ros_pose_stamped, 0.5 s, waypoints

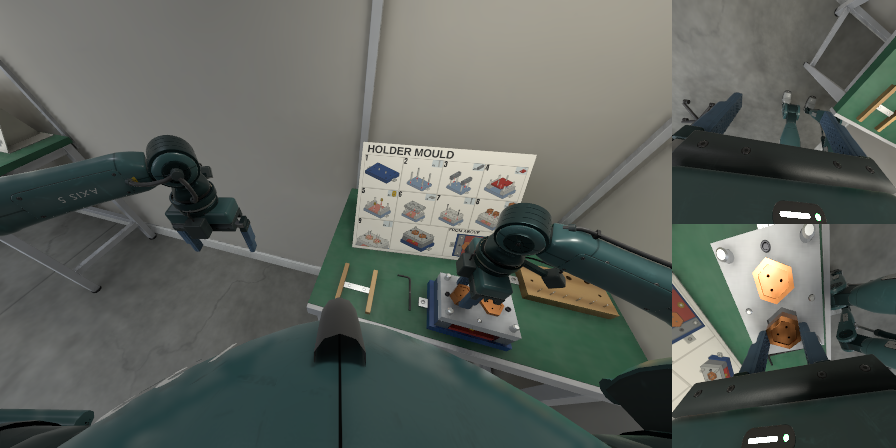R 328 -275 96, 0 -2 -100, -97 25 0, 42. L 400 248 160, 0 0 -100, 0 -100 0, 110. Base. Camera 108 1 555, 67 1 -74, 1 -100 0
right_pose: {position: {x: 0.3275, y: -0.2745, z: 0.0963}, orientation: {x: 0.612, y: -0.791, z: 0.005, w: 0.007}}
right_gripper: {position: 0.0420}
left_pose: {position: {x: 0.3999, y: 0.2478, z: 0.1605}, orientation: {x: 1.000, y: 0.000, z: 0.000, w: 0.000}}
left_gripper: {position: 0.1100}
base: {forward: 0.0000, left: 0.0000, turn_left: 0.000}

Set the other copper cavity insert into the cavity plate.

right_pose: {position: {x: 0.3256, y: -0.2757, z: 0.0938}, orientation: {x: 0.608, y: -0.794, z: 0.004, w: 0.006}}
right_gripper: {position: 0.0320}
left_pose: {position: {x: 0.3999, y: 0.2475, z: 0.1608}, orientation: {x: 1.000, y: 0.000, z: 0.000, w: 0.000}}
base: {forward: -0.0002, left: 0.0000, turn_left: 0.000}
